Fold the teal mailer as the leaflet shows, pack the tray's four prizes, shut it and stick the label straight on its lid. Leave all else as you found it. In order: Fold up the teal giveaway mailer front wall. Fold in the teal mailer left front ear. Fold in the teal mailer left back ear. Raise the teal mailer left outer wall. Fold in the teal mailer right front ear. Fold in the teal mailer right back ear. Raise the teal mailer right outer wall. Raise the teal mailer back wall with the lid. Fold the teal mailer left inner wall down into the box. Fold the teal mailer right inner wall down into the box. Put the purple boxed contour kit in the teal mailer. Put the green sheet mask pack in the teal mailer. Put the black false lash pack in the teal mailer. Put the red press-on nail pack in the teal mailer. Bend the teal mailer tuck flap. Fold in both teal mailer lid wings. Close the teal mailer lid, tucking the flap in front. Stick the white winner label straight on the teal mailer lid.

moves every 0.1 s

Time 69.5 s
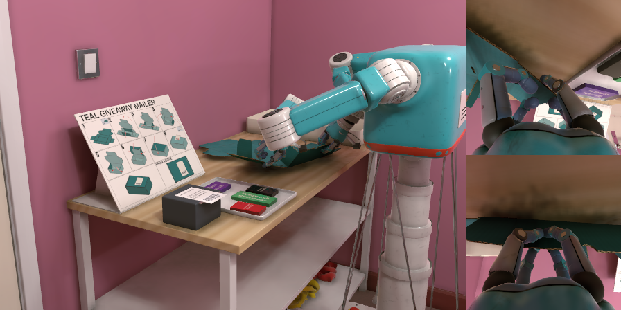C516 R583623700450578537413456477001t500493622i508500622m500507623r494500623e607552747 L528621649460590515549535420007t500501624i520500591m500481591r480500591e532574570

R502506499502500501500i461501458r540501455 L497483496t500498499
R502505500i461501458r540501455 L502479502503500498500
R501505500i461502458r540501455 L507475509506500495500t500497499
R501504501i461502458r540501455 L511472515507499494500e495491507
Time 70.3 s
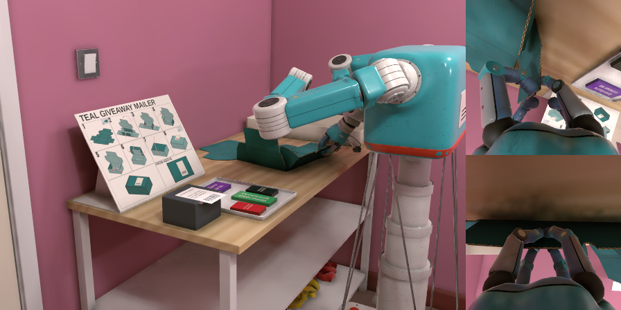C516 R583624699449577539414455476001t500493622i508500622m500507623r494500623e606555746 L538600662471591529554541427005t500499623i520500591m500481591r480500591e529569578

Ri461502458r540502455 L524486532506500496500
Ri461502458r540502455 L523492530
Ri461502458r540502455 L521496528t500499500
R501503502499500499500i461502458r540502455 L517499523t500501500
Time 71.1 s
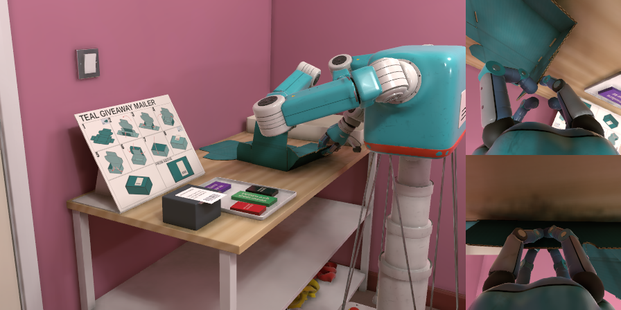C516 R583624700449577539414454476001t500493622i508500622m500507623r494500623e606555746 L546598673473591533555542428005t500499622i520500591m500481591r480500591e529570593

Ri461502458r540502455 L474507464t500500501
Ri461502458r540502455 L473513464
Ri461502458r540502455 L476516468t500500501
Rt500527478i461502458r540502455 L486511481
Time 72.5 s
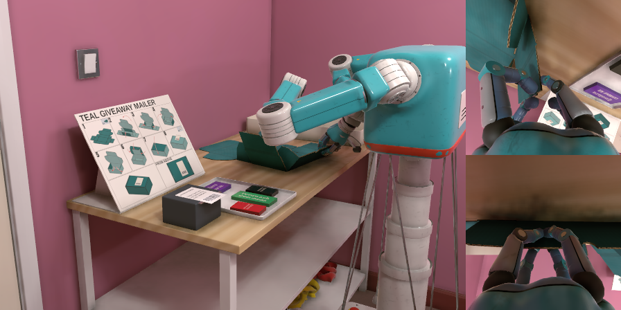C516 R583624700449577539414454476001t500493622i508500622m500507623r494500623e606555746 L534604656474591533555542428006t500500624i520500591m500481591r480500591e531571570

Ri461502458r540502455
Ri461502458m500459452r540502455 L496503498500502499500
Ri461502458r540502455 L489510493499504499500
Ri461502458r540502455 L491512486496505497500
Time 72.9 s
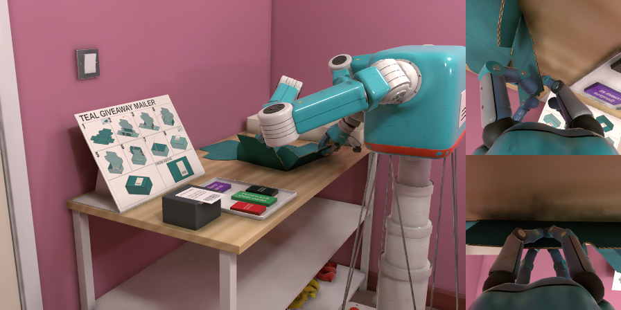C516 R583624700449577539414454476001t500493622i508500622m500507623r494500623e606555746 L531607654476591533553540426006t500500623i520500591m500481591r480500591e531571567

Ri461503458r540502455 L503508481491506494500
Ri461503458r540502455 L511501482489508493500
Rt500526479i461503458r540502455 L513496488489511494500
Ri461503458r540502455 L511494495490513496500
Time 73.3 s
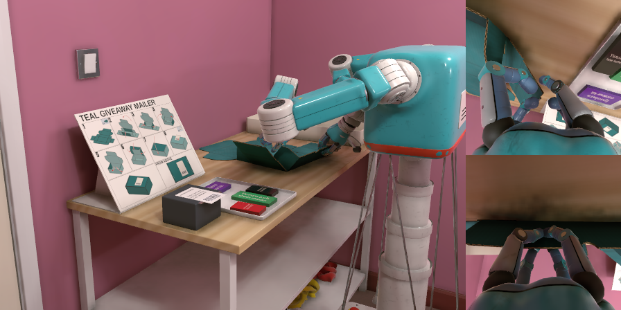C516 R583624700449577539414454476001t500493622i508500622m500507623r494500623e606555746 L535608648487597522546525415006t500500623i520500591m500481591r480500591e531567565

Ri461503458r540502455 L508493501493514498500e494488510
R501503502500499499500i461503458r540502455 L506492505495516499500e495490511
R501503503500497499500i461503458r540503455 L504491507496516499500
R501503503499495498500i461503458r540503455 L503491509496516500500
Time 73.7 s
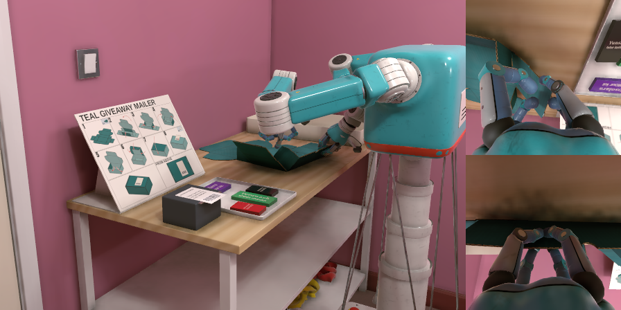C516 R583624700447576537415454474001t500493622i508500622m500507623r494500623e606554746 L538605649494599515522516404006t500500623i520500591m500481591r480500591e529564570

R501502504499495498500i461503458r540503455 L503492509497516500500
R501502504499495499500i461503458r540503455 L503491509497517500500
R501503503500494499500i461503458r540503455 L503491509497517500500
R501503503500494498500i461503458m500459451r540503455 L503491509497516500500
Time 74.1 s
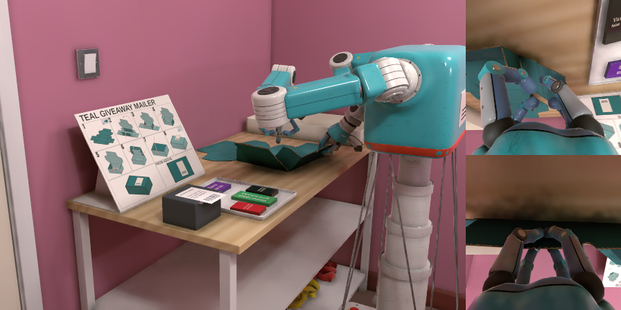C516 R583624701445576533417454468001t500493622i508500622m500507623r494500623e608553748 L539602653497599512497512401006t500500623i520500591m500481591r480500591e527561576

R501502503499494498500i461503458r540503455e503493506 L503491509497516500500
R500502503i461503458r540503455 L503491509497517501500
R500502502500497498500i461503458r540503455 L504491509497517501500
Ri461503458r540503455 L504491509497516500500
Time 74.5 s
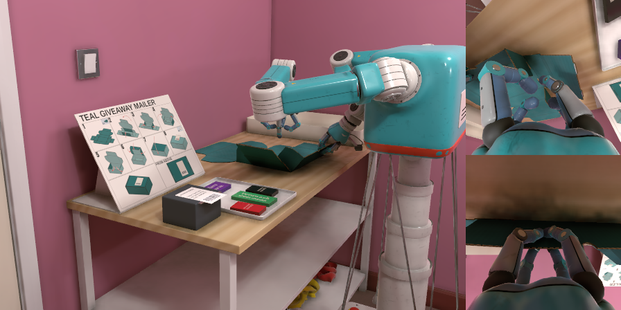C516 R583624701444577531419455464001t500493622i508500622m500507623r494500623e608550750 L541598657499600508471507404006t500500623i520500591m500481591r480500591e526558582

Ri461503458r540503455 L503491509497516500500
Ri461503458r540503455 L503492509497517500500
Ri461503458r540503455 L503491509497517500500
Rt500525480i461503458r540503455 L503491509497516500500e499489515
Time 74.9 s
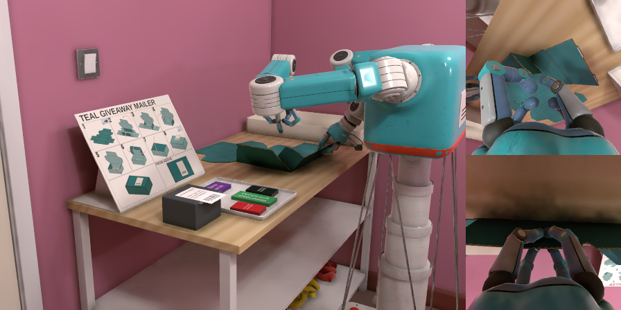C516 R583624701444577531418455464001t500493622i508500622m500507623r494500623e608550750 L542595660500600504450503413006t500500623i520500591m500481591r480500591e525555589

Ri461503458r540503455 L503491509497516501500e499483515
Ri461503458r540503455 L503493507497513500500e499484510
Ri461503458r540503455 L501496503499506500500
Ri461503458r540503456
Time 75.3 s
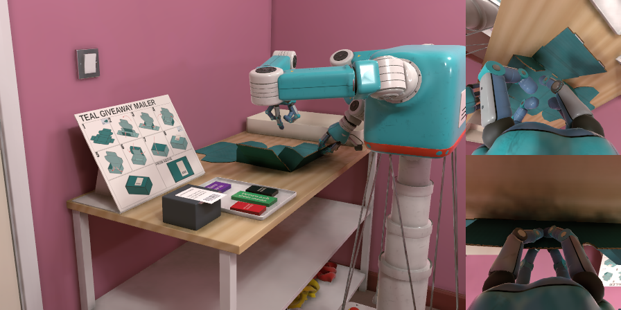C516 R583624701444577531418455464001t500493622i508500622m500507623r494500623e608550750 L543593663500600500436500423006t500500623i520500591m500481591r480500591e525550593

Ri461503458r540503456
Ri461503458r540503455
Rt500514491i476502482m500473479r525502481
Rt500499500i499500500m500499500r501500500
Rt500499500i501500500m500501500r499500500
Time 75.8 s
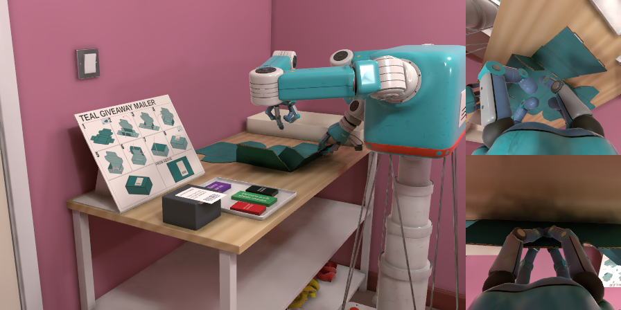C516 R583624701444577531418455464002t500491622i508500622m500507623r493500623e608550750 L543593663500600500436500423006t500500623i520500591m500481591r480500591e525550593

Rt500498500i503500500m500503500r498500500
Rt500497499i503500499m500503499r497500499
Rt500492499i508500499m500510499r490500499
R501500500500500500500t500486500i513500500m500515499r484500499
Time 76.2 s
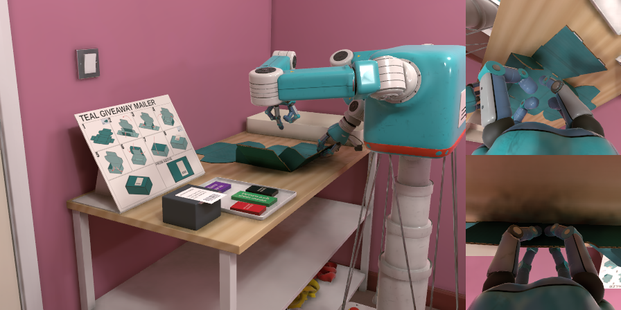C516 R583625702445578530418456464015t500485622i513500622m500513623r487500623e608550750 L542593663500600500436500423006t500500623i520500591m500481591r480500591e525550593

Ri511500501m500514500
Rt500495501i506500501m500507501r493500501
Rm500501501
Rt500502501r501500501
hold
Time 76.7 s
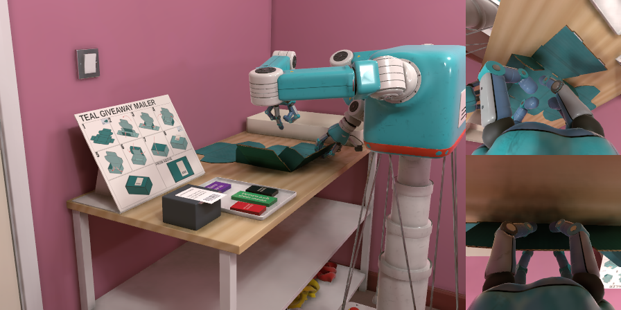C516 R583625702444577530418455464032t500477623i522500623m500523623r477500623e608551750 L542593663500600500436500423006t500500623i520500591m500481591r480500591e525550593

R502494498498501497500
R506487495495503493500
R509482493493504489500
R511480492492504486500
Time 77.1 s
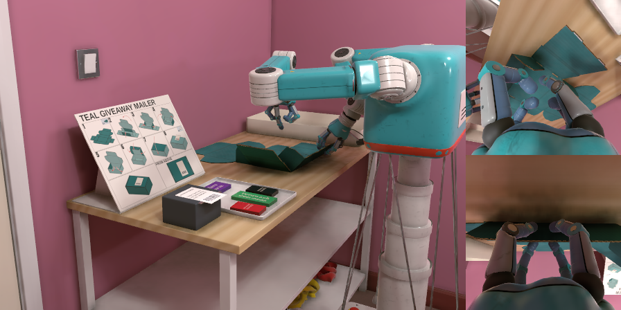C516 R586621700454585527413462470030t500478623i522500623m500522623r478500623e610547752 L542593663500600500436500423006t500500623i520500591m500481591r480500591e525550593

R511479492492504487500
R510481492492504488500
R507487494495503491500
R503493497498501496500
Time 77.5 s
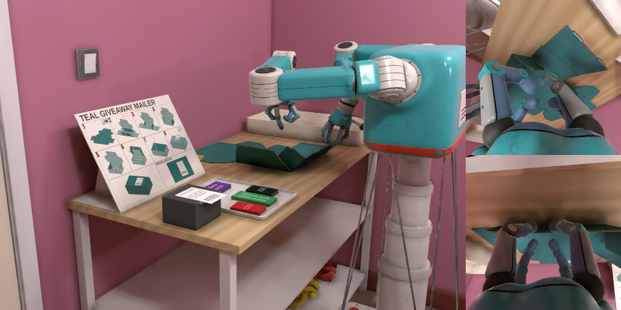C516 R590614697471594520406475478030t500478623i522500623m500522623r478500623e612542755 L543593663500600500436500423006t500500623i520500591m500481591r480500591e525550593

hold
hold
Lt500501500i500500501r500500501
Lt500511504i503500510m500497510r497500510
Lt500530507i517500526m500483526r483500526
